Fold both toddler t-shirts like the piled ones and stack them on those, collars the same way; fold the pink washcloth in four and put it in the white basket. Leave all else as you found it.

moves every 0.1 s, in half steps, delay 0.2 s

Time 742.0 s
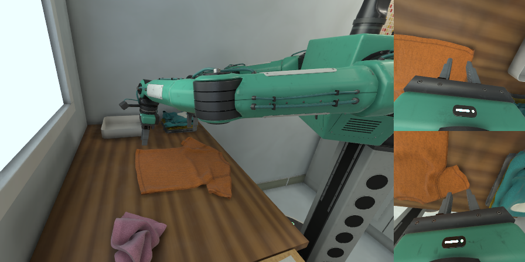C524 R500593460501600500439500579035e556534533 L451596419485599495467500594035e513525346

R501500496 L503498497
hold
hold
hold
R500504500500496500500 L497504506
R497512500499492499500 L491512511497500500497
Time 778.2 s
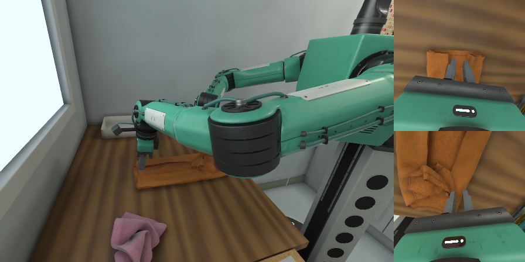C524 R508601423493600506424491564019e542539507 L456603389483598505476491597018e520530312

R503474520499478496503 L523472489494522500504
R504472521497478494500 L528472480494522500500e506480477
R507472524497478494503 L533472476494524500504e509480472
R508472526499478496500 L540472472494524500500e513480465
R510472527499476496503 L545472466496524499504
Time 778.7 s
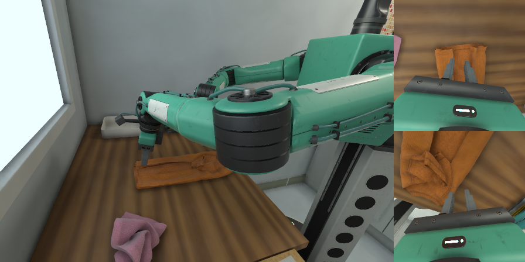C524 R509594428496600502413496549030e544535514 L462596385483599503495496600029e522525306

R511468528497476494500 L548470461496524499500
R511472528497480494500 L548474461494522500500
R507482518499488499500 L533482476496514499500
R503492509
R501498501500498500500 L503498500
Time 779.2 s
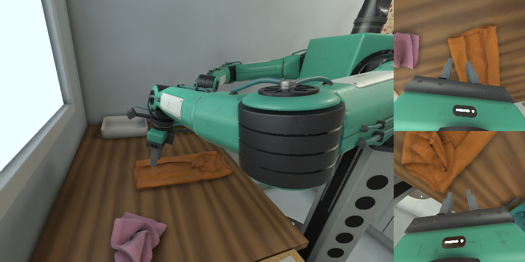C524 R511587434499600500405499532033e546531520 L473590376485599502515500599033e527521295

L501500501500500500500
hold
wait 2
R501498504 L500498503
R503498509500502500500 L499498510 B500501503
R504498516500504500500 L500498520500502500500 B499502506
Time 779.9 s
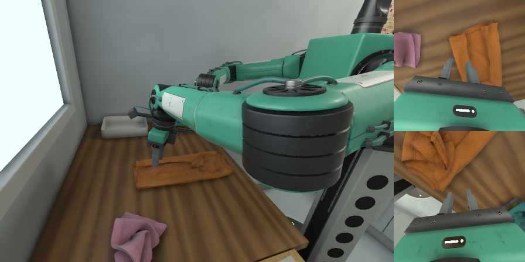C524 R511587435500600500405500531033e546531521 L473590376485599502515500599033e527521295

R506498523500504500500 L498498527500504500500 B499503509
R505498528500504500500 L497496534500506500500 B499504511
R507498535500506500500 L497496542500506500500 B499504514
R508500540500506500500e518492533 L494498551500506500500e477498545 B498505516
R510498547500508500500 L494498557500508503500 B498506518
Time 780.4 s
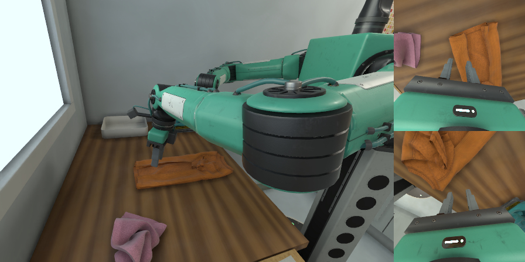C524 R511587435500600500405500532033e546531521 L473590376485599502515500599033e528521295

R510498550500508500500 L493496561500508503500 B498507520
R510498552500508500500 L492498564500508500500 B498507522
R510500555500510500500 L492500566500510500500 B498507523
R511498557500510500500 L494500571500510500500 B498507523
R511498557500510500500 L492498572500510500500e476500561 B498508524
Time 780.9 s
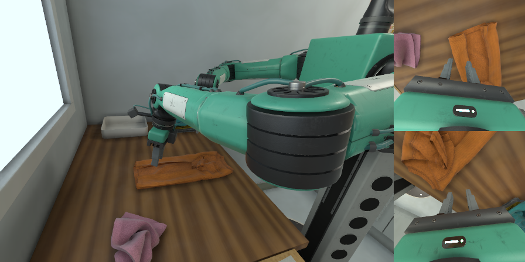C524 R511587435500600500405500532033e545529522 L473590377485599502515500599033e530522297

R512498558500510500500 L492496572500510500500 B498508524
R511498557500508500500 L491496568501510501500 B498508523
R511498554500508500500 L492500566501508501500 B497507522
R510498552500508500500 L492498564500508500500 B497507522
R510498547501508499500 L494498557500508500500 B498506520
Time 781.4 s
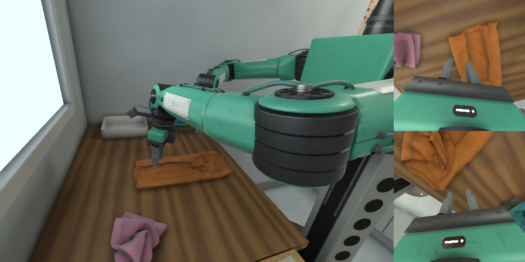C524 R511587435500600499405500532033e545528522 L473590377485599502515500599033e533523299

R508498542501508499500 L494498551501508501500 B499506518
R507500535500506500500 L495500544501506501500e487498541 B499505515
R505500531501506501500 L495498538500504500500 B499504513
R506498523 L498496530500504500500 B499503510
R506496517500502500500 L500498520 B499503508
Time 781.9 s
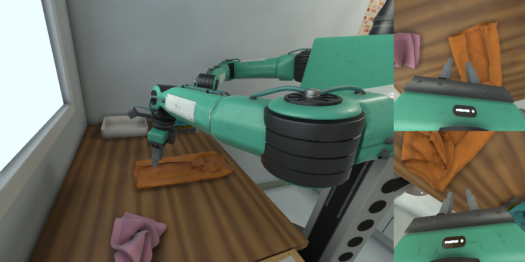C524 R511588435500600499405500532033e545527521 L473590377485599502515500599033e536523301

R504496510 L500498511 B499502505
hold
hold
hold
hold
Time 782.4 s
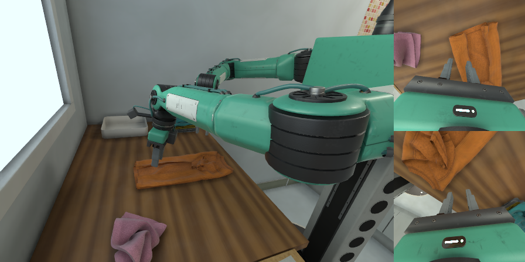C524 R511587435500600500405500531033e546527521 L473590376485599502514500599033e537523301

R503496497e497504497 L503496497e500504503
Re497510497 Le499510501
Re497516500 Le499514501
Re497516500 L501500499e497514503
R501498499 Le499508501
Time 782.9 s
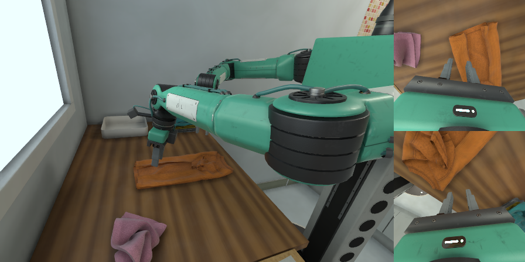C524 R511587435500600500405500531033e545528521 L473590376485599502515500599033e537524301

hold
hold
hold
hold
R507500499499496501500 L520498500500508500500
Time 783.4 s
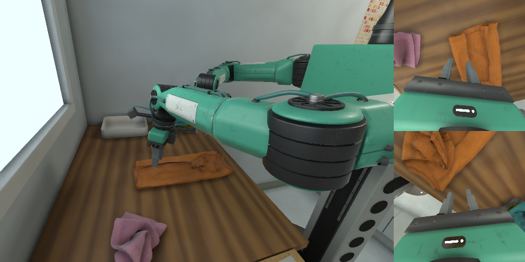C524 R511587435500600500405500531033e545530521 L473590376485599502514500599033e537525301

R513500499499490501500 L538498502500514500500
R517498497499486501500 L554498503501520501500
R518498496497484503500 L559498506501522501503
R520502497496482501500 L562498506500526500500
R523504497496480501503 L565498509500528500500
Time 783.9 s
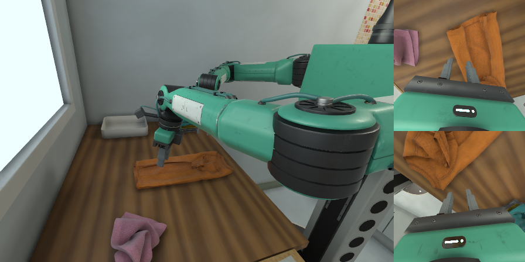C524 R513587435499600498403499524033e547530523 L481590377485599504525500597033e539526295

R523504497496478501500 L571500512500530500500e509496477
R523504494497478503500 L573500515501530501500
R523506494497478503500 L575498516501532501500
R523508494494476503500 L578500519500534500500
R523508494494476503500 L578500522499534501500
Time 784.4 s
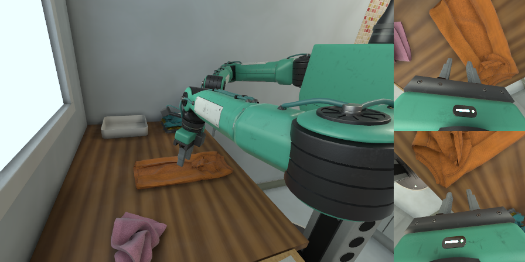C524 R519589434497600494400498504036e549531525 L500590381486599509552500585036e541525289

R523508494497478503500 L576502526500534503500
R526510492499480504500 L579506532500534506500e497502508
R524514490499482504500 L582512534500534506500e493502521
R523518492500482503500 L582518537497534506500
R521520493500482503500 L576522540497532506500
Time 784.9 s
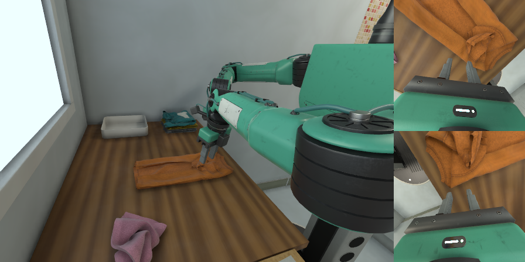C524 R524592433496599491401495486036e552532527 L518591388485598512574502568036e541526290

R518520493500484503500 L566524536500532506500
R518522493499484504500 L556524531500530506500
R516520493500486503500 L542524523499526504500
R510520496499490501500 L528522517500520503500
R506522497 L520524511501512501500
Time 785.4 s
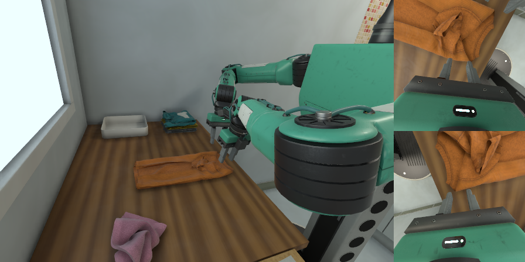C524 R529598431495599489405492471036e552535527 L536597397484598515590508544036e539530298

R506524497 L514524509500506500500
R506522497 L510520507500504500500
R504518499 L506518506500504500500
hold
R503502497
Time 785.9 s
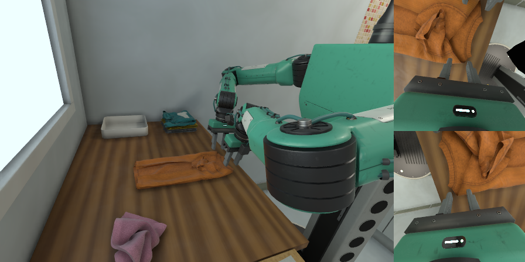C524 R530604431495599489406491468036e553537527 L539604400485597517593508535036e539534300

hold
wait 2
L501500499
L501500496
R503498497 L503502494
hold
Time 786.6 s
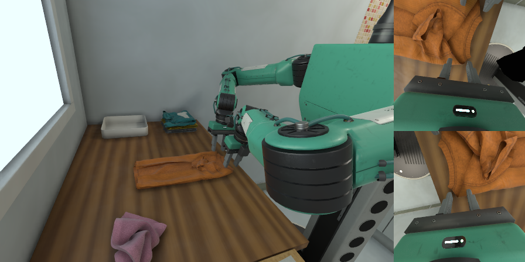C524 R530605431495599489406491468036e553538526 L540605401485598517593508535036e539534300

hold
hold
R501502499 L503502500
R503506497 L503508500
R503512497e494500494 L503512500
R501514499501498501500 L503514500
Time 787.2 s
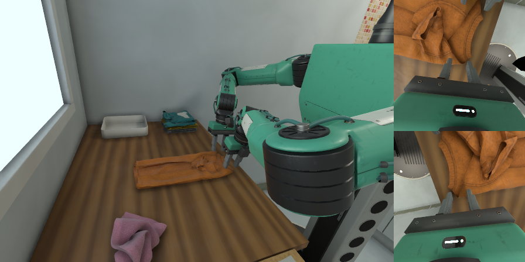C524 R530605430495599489406491468036e553538526 L540606400485598517593508535036e539535300

R501514499 L503514500
R501512499 L503514500e500504503
R501512499 L503514500
R501510499 L503512500
hold
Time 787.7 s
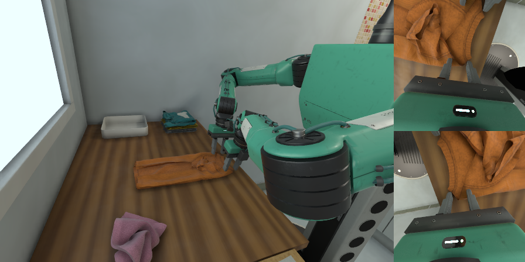C524 R530610430494599489406491467036e552539525 L540610401485598517593508535036e539537301

hold
hold
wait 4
R503500500
R501502499 L503500500
R501504499 L503502500
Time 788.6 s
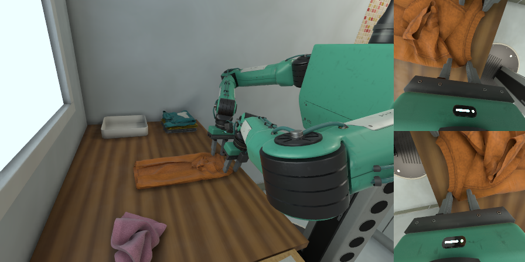C524 R530611430494599489406491467036e552539525 L540611401485598517593508535036e539537301

L501504499
R503502497 L500504500
R503504497 L500504500
hold
L501502499
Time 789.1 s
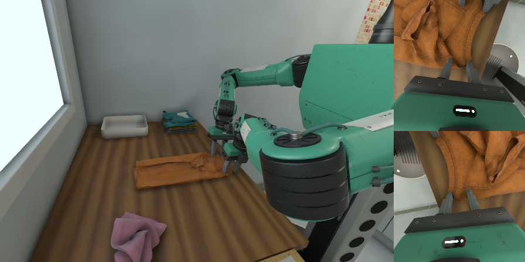C524 R530611430494599489406491467036e552540525 L540612401485598517593508535036e539538301

R501502499500500500494 L501504499501500501496
hold
hold
R501504499
R501504499500500500495 L501502499500500500494
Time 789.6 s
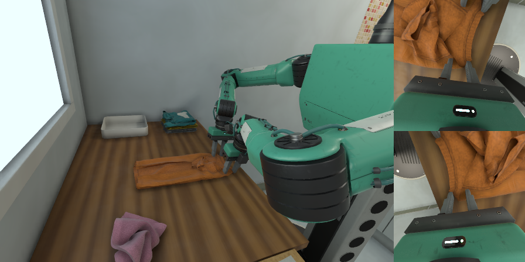C524 R530611430494599489406491467030e552540525 L540612401485597517593509535032e539539301

hold
L503504500
hold
R503502500501500499494 L503502500499500499494
hold
R504504499 L503504500
